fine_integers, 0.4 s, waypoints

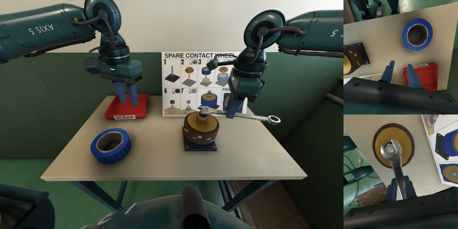R 421 -132 156, -1 0 -100, 99 -11 -1, 20. L 404 194 179, -1 0 -100, 24 97 0, 34. Base. Head 8 40. Camera 113 12 383, 76 11 -64, 14 -99 0
42123,-13160,15572,-23353,-20982,89,2015,40398,19386,17946,-3835,-31121,16,3384,0,0,0,1418,6982

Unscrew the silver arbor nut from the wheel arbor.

43466,-13017,15644,-21664,-22725,-114,41,40418,19386,17907,-3834,-31117,25,3384,-11,1,-1,1415,6978
